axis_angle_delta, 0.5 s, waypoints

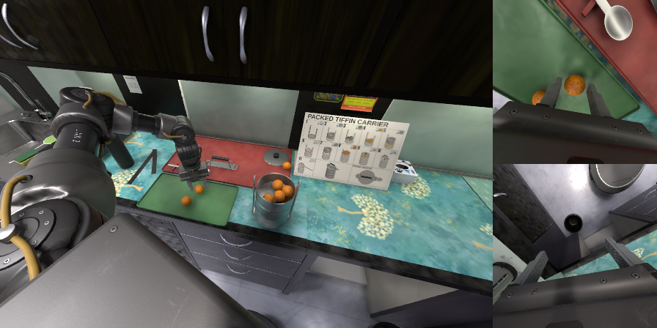R 355 -524 327, 0 0 -100, 0 100 0, 110. L 425 493 40, -1 0 -100, 76 -65 0, 48. Base. Head 33 44. Camera 120 45 658, 61 39 -69, 54 -84 0

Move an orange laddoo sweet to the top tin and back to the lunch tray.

right position: 0.0 0.0 0.0
left position: 0.0 0.0 0.0; rotation: -0.26 -0.81 0.53 0.1; gripper: 3.4
base: 0.0 0.0 0.0
